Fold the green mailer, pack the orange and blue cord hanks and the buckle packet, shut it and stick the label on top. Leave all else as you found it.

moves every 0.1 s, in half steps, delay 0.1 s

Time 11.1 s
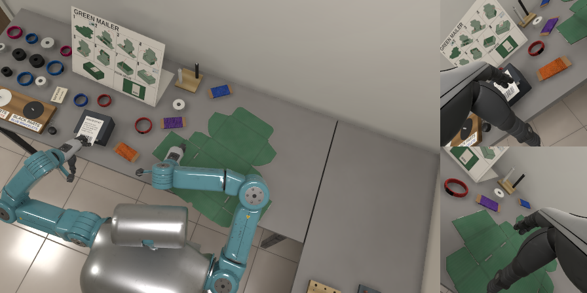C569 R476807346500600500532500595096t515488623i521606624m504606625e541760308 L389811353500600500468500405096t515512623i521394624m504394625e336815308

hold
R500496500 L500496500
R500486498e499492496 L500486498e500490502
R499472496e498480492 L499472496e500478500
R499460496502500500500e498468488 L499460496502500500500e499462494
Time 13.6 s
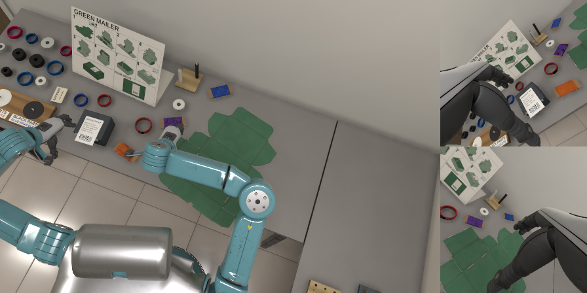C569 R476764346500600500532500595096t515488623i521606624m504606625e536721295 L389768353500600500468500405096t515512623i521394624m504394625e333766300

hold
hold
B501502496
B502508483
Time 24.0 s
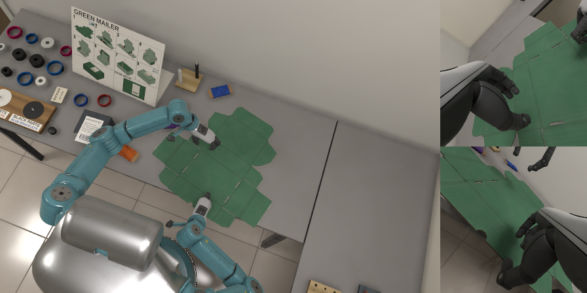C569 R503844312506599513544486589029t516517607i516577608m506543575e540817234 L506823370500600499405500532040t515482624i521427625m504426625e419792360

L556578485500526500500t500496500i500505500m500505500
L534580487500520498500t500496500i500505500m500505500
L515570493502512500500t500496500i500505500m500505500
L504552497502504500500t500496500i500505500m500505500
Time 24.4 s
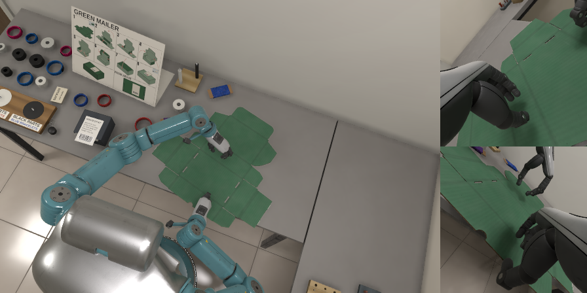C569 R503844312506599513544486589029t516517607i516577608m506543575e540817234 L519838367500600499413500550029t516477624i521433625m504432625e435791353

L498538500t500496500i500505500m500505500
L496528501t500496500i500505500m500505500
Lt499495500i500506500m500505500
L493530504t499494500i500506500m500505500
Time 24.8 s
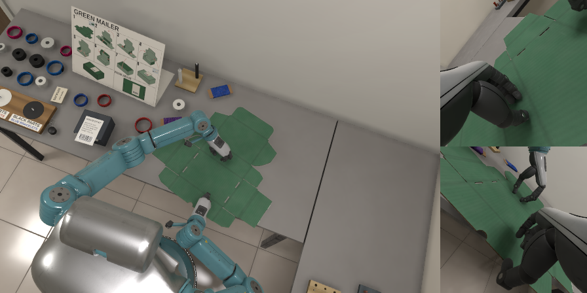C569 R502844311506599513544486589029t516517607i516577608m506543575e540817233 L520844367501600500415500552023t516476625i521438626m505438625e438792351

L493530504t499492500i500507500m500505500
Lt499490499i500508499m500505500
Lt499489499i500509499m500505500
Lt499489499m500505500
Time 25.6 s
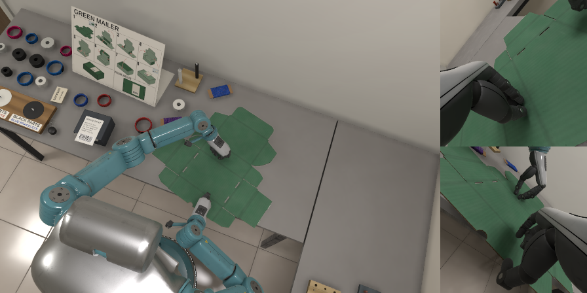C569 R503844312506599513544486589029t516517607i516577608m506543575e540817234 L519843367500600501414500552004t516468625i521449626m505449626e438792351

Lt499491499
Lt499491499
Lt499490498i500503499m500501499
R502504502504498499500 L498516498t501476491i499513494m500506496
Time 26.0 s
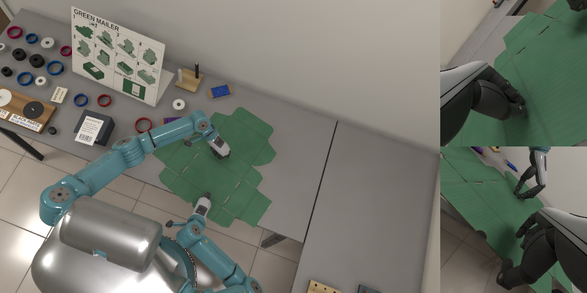C569 R503844312506599513544486589029t516517607i516577608m506543575e540817234 L519843367500600501414499552002t516466626i521449626m505449626e438792351

R502506502509496496500 L497500496t503462482i498521489m500511494e487502509
R502506500513496493500 L495484487t505458476i497523486m501512493
R500506498515494493500 L488470478t506464479i497522487m501509495
R500506498517494493500 L472472463t505474486i498516491m502505497
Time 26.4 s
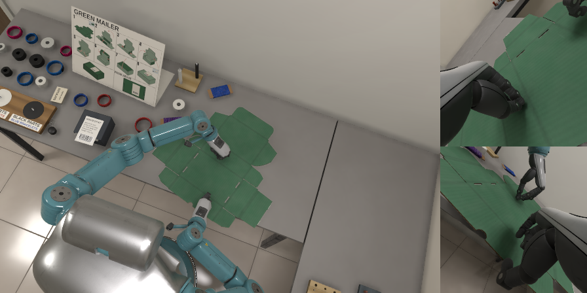C569 R503845312509598520541478588029t516517607i516577608m506543575e541817231 L519841365499600500414499552000t513455623i521453624m503454623e436792353

R502508498517494493500 L463482446t504483491i499512494m501503499
R500510498515494495500 L463500446t502490495i500507497m499501500
R500510498513496495500 L470514459t501498498i502503499m499498501
R500510500513496495500 L481526475t501502499i505499501m499496502
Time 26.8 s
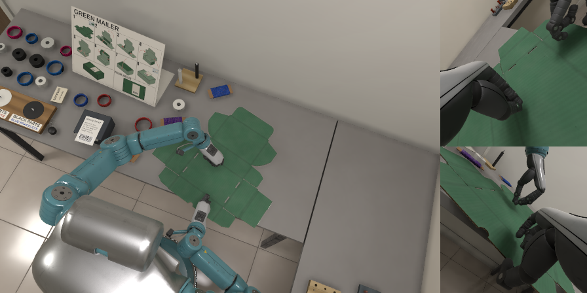C569 R503847312513594531536466587029t516517607i516577608m506543575e542816226 L512839356500600501414500552000t513457623i520450625m504453624e425798354

R500512500513496493500 L489534488
R500512500513496493500 L495534497
R500512502513496495500 L496530501t501497499i500502499m500501500
R505510507510496498500 L494528503t502482492i499511494m501505497
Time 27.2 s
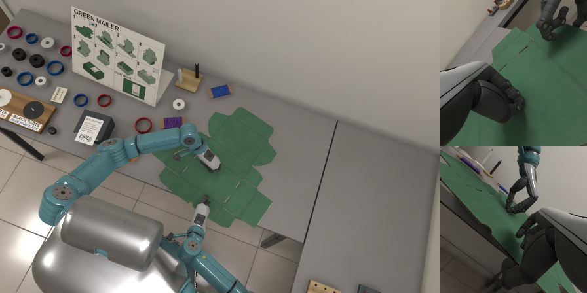C569 R503848313516590540532457584029t516517607i516577608m506543575e542816222 L510844353501600500414501552000t513460622i522451625m503450625e421801353

R511508514506496499500 Lt504473486i498516490m501508495
R514502522 Lt503482492i498510495m501505497
R514500522e511492514 Lt502493497i499503499m500502500
R509500515500498500500e511494512 Lt501502501i501498502m501499502
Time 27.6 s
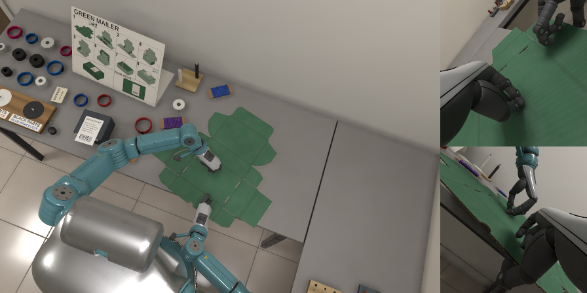C569 R506850316516588544530453583029t516517607i516577608m506543575e542815221 L510844353502600500414502552000t513454620i523455623m503452623e422802353

L491524504t500506502i500493503m500498502
R500502502 Lm500498502
Lt500504501
hold
hold
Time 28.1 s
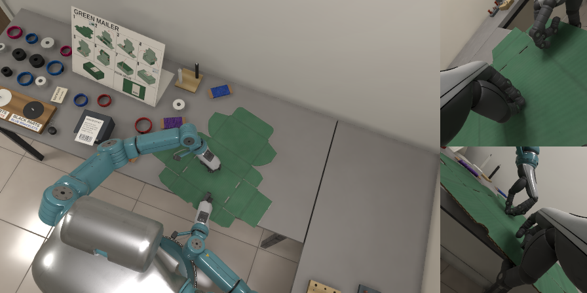C569 R506850317515588545529453583029t516517607i516577608m506543575e544815223 L510844353502600500414501552000t512458621i522453624m503451624e421802353

hold
R500502500
hold
Li502495502
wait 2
R503496504492502502500
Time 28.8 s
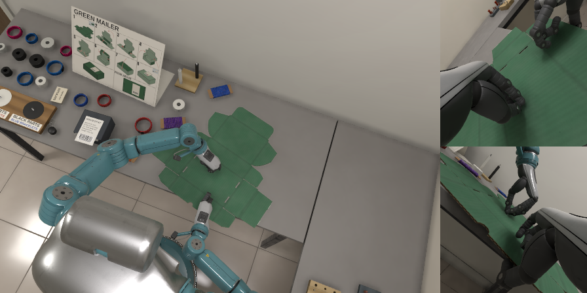C569 R506850317515588545529453583029t516517607i516577608m506543575e544815222 L510844353502600500414501552000t512459621i523454624m503451624e421802353

R504490507487502505500
R504484509483502505500 Lt500503500
R506482509483502505500
R506482509481502508500
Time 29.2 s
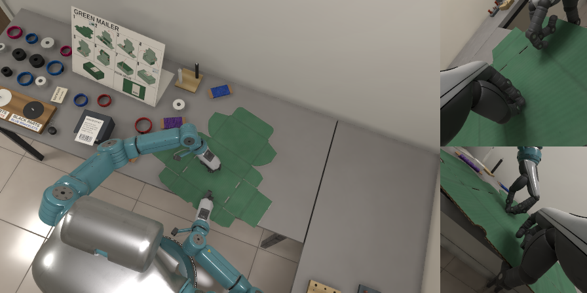C569 R507848317513592536532462587029t516516607i516577608m506543575e544814225 L510844353502600500414501552000t512459621i523454624m503451624e421802353

R508480511481504508500t500500499 Li502494503
R509470513481508508500
R511460516481512508500e504490550 Lt500501501
R514452522485514507500t499502498 Li501494502m500499501
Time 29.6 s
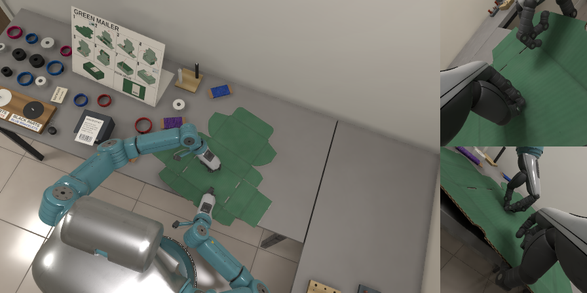C569 R508843318509597523537475590030t517515608i516577608m506543575e545813231 L510844353502600500414501552000t512461621i522454624m503451624e421802353

R520450527491516504500
R530456539500520500500t499502498
R543468553509522494500
R549490562515516491500 Lt501500500
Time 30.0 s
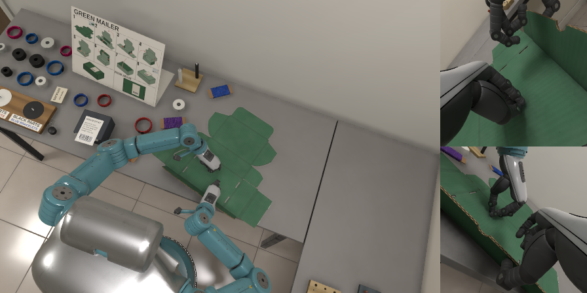C569 R513835324510598518548479585029t516516607i516577608m506543575e545812241 L510844353502600500414501552000t512460621i522453624m503451624e421802353

R547512562516510489500e501494514 Lm500500501
R539528552514506489500e501496506 Li501495502
R528532537513502491500
R516524519
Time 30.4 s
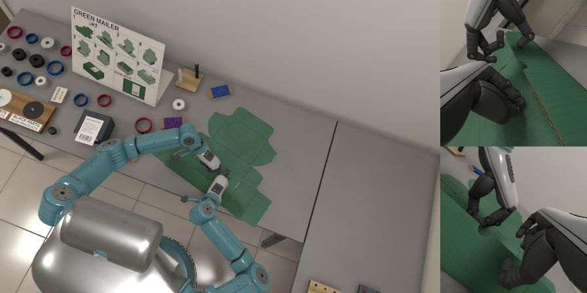C569 R521837335519594527552467579029t516517606i516577608m506543575e544811245 L510844353502600500414501552000t512460621i522454624m503451624e421801353

R508516509 Li501495502
Rt501500499
hold
hold
Rt502499500
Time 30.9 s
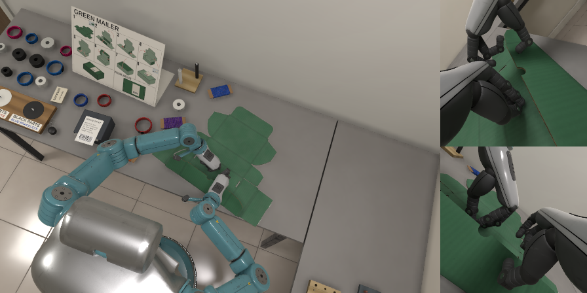C569 R522837336519594529551465578028t515517606i516577608m506543575e544811245 L510844353502600501414501552000t512461622i522454624m503452624e421801353

Lt501499501
Rt502498500
hold
Lt502492498i501500500m501502500
Rt502499500 Lt504478491i499510495m501507497
Rt503499500 Lt507466482i497519489m501511494
Lt507466481m501511494
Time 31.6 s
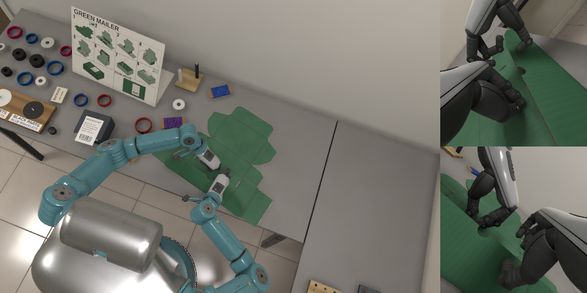C569 R522837336519594529551465578029t515517606i516577608m506543575e544811245 L510844353502600501414501552000t513458622i524456624m504452624e421801353

Li496514491
Rt502498500 Li497517489
hold
Lt507471483i498518489
Lt507470483
Rt503499500 Lt506473485i499516491m499510496
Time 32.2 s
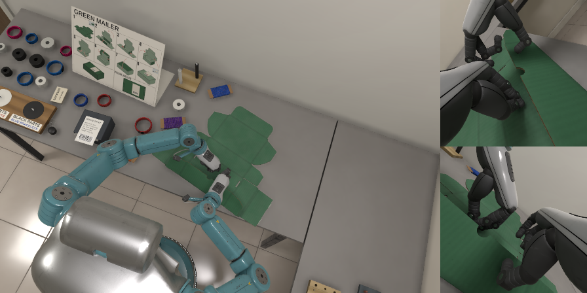C569 R522837336519594529551465578029t516516607i516577608m506543575e544811245 L510844353502600501414501552000t513452621i521457623m506451623e421802353

Lt504480489i500511494m498507497
Lt502487493i501506497m498504499
Lt502495497i502501500m498501501
Lt501503500i503496502m500498503
Lt499507501i501491503m499496503
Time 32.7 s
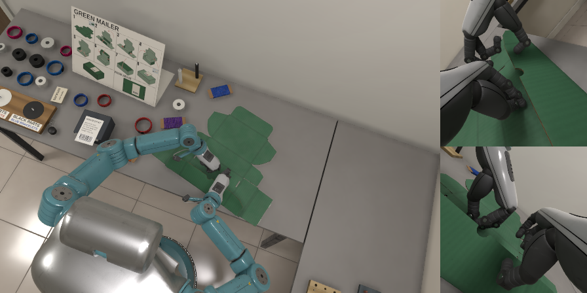C569 R522837336519594529551465578029t516517607i516577608m506543575e544811245 L509844353501600501414501552000t513453620i523458622m503452623e421802353

Lt499506501i502492503m499496503
Lt499505501
Lt499505501m499495504
Li503492503
Lt498505501m498495504
hold
Lt498505501m498494504
Rt502498500 Li504491504
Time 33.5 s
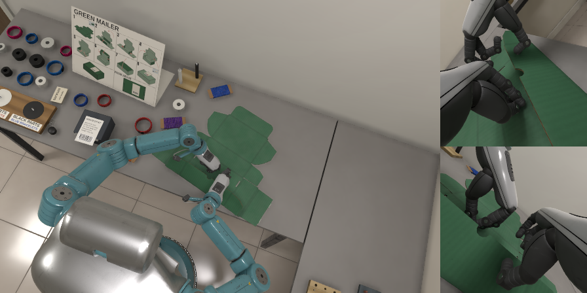C569 R522837336519594529551465578029t516517607i516577608m506543575e544811245 L510844353501600500414501552000t512456620i522456623m503452623e421802353

hold
R502514502 Lt499505501m498493505
R498502490496500503500
R491490475491500506500 Lt499505500
R488486462489494506500 Lm498492505
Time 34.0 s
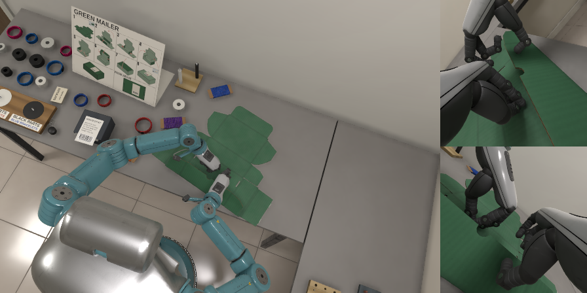C569 R522837336518594529552466579029t517516607i516577608m506543575e545811244 L510844353501600500414501552000t512457619i523457623m503453623e421802353

R490490451487488507500t500499500 Lt499505501i504490503
R499500441487482507500t499500500
R508508435487476507500t498500500
R526520434489472506500t498501500e553456416
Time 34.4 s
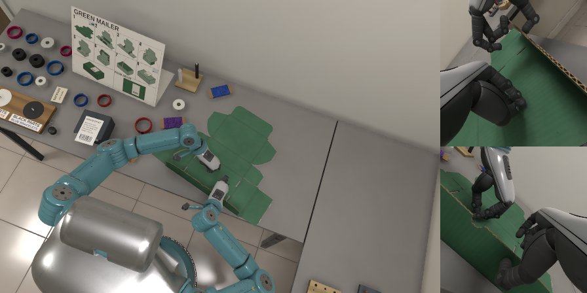C569 R520834325512597522547475585031t518515607i516577608m506543575e549809238 L510844353501600500415501552000t512458619i523456623m503453623e421802353

R541526439491470504500
R543526451494472503500
R532518465496480503500
R519512484498490500500
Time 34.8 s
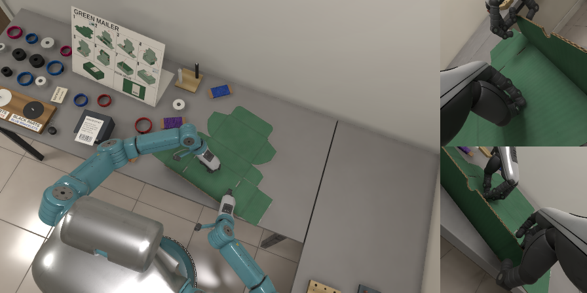C569 R526839312506598518529482594030t516516607i516577608m506543575e558799220 L510844353501600500415501552000t512458619i523455623m503452623e421802353

R507506496498496500500 Lt499504501
hold
hold
hold
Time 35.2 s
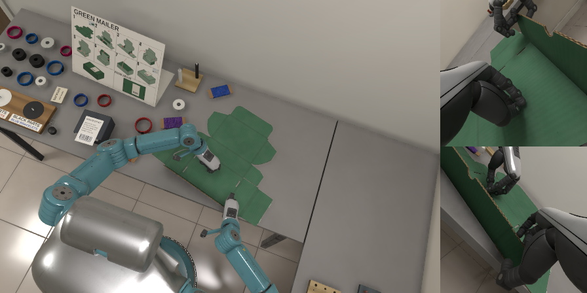C569 R528840310504599517524483595030t516516607i516577608m506543575e560796216 L510844353501600500415501552000t512460619i523455623m503452623e421802353

hold
R501502504 Li503493503
hold
R503504504 Lm498493504
Lt499501500
Li502493503
Lt499500501
hold
R503500504500498500500 Li502494503m498494504
